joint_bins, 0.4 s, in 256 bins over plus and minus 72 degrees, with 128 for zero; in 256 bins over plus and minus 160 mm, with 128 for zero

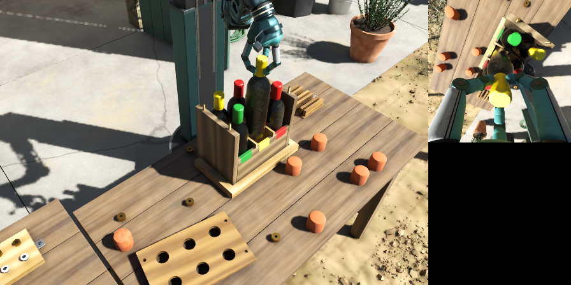R joints 35 39 104 23 -107 158, 503 -244 415, 0 -1 -100, -100 -3 0, 26, tips 0 -19 152, 19 11 151, -19 11 151. Torso joints 788. Base. Camera 1115 -932 1037, -54 44 -72, 64 77 0

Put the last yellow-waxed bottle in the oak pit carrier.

128 125 125 127 133 126 19 128 128 128 129 128 128 128 128 128 128 128 128 128
